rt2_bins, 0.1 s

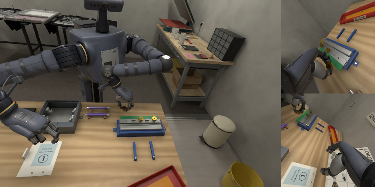R 327 -463 200, 0 0 -100, 80 60 0, 62, tips 15 8 125, 24 86 125, 6 86 125, -10 40 66, -22 39 60. L 334 -79 102, 0 0 -100, -90 -43 0, 20, tips 15 -30 124, 23 -65 125, 6 -66 125, -10 -42 56, -22 -42 51. Base. Camera 733 -495 670, -46 64 -61, 74 66 13

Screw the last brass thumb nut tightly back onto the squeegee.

0 128 128 128 128 128 128 88 128 128 128 128 128 128 128 128 128 128 128 128 128 128 128 136 125 128 128 128 142 241 128 128 128 128 128 128 128 128 128 128 128 128 128 128 128 128 128 128
